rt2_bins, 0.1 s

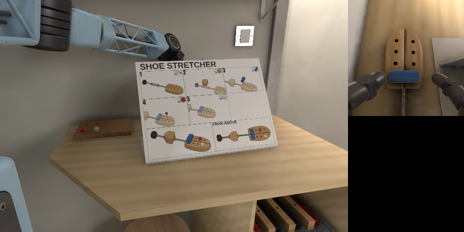R 951 -341 79, 2 -60 -80, -98 -16 9, 76, tips 0 -45 170, 30 125 157, 0 55 178, -30 125 157. Base. Camera 68 -206 318, 95 1 -31, 0 -100 -1

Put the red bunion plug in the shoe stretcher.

0 123 142 132 128 133 134 155 128 128 128 128 128 128 128 125 125 128 128 128 128 128 128
